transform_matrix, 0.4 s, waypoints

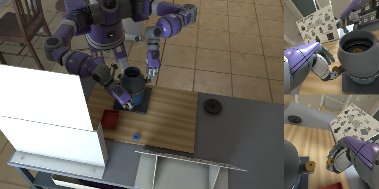R 635 -104 154, -9 18 -98, 90 44 -1, 16, tips 15 31 124, 24 62 126, 6 63 126, -10 43 56. L 510 68 182, -2 -14 -99, -99 17 0, 31, tips 15 -24 124, 24 -70 125, 6 -69 125, -10 -40 66. Base. Camera 1389 -337 1148, -60 25 -76, 38 93 1
right matrix: -0.434 0.896 -0.095 0.635 0.879 0.444 0.176 -0.104 0.200 -0.007 -0.980 0.154; gripper: 0.016; thumb: 0.015 0.031 0.124; index: 0.024 0.062 0.126; middle: 0.006 0.063 0.126; ring: -0.010 0.043 0.056
left matrix: -0.168 -0.986 -0.023 0.510 -0.976 0.169 -0.140 0.068 0.142 -0.001 -0.990 0.182; gripper: 0.031; thumb: 0.015 -0.024 0.124; index: 0.024 -0.070 0.125; middle: 0.006 -0.069 0.125; ring: -0.010 -0.040 0.066
base: 0.000 0.000 0.000

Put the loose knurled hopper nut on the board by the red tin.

right matrix: -0.527 0.843 -0.108 0.661 0.827 0.538 0.163 -0.108 0.195 -0.004 -0.981 0.066; gripper: 0.001; thumb: 0.017 0.048 0.119; index: 0.023 0.054 0.123; middle: 0.005 0.054 0.122
left matrix: -0.168 -0.986 -0.024 0.510 -0.975 0.170 -0.140 0.068 0.142 0.000 -0.990 0.182; thumb: 0.015 -0.023 0.124; middle: 0.006 -0.070 0.125
